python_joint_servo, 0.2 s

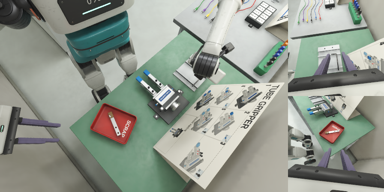R joints 54 96 -53 116 -61 64 -49, 397 -326 141, 25 52 -82, 90 -44 0, 40. L joints 106 34 -117 92 -90 105 158, 460 325 104, -14 55 -82, 97 25 0, 50. Torso joints 354. Base. Camera 605 -102 703, -28 20 -94, 51 86 3
right.servo_j([0.935, 1.671, -0.927, 2.030, -1.069, 1.115, -0.849])
right.gripper.move(0.040)
left.servo_j([1.852, 0.594, -2.039, 1.613, -1.568, 1.827, 2.760])
left.gripper.move(0.050)
torso.move(0.354)
base.move(0.000, 0.000, 0.000)

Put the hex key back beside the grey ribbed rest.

left.servo_j([1.994, 0.561, -2.105, 1.604, -1.456, 1.839, 2.722])
